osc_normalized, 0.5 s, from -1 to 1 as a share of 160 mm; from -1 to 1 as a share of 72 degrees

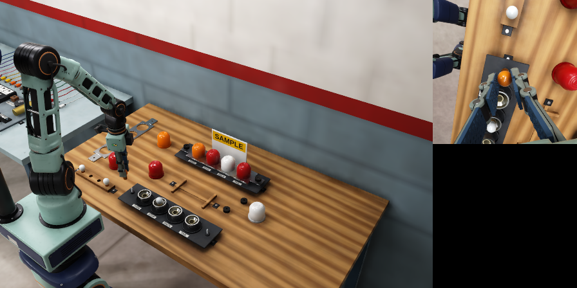R 332 42 143, 0 1 -100, 87 50 1, 23. Base. Camera -475 -1001 1190, 65 48 -59, 59 -81 -1

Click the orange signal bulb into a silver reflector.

[0.036, -0.496, -0.188, 0.000, 0.000, 0.000, 0.75, 0.000, 0.000, 0.000]
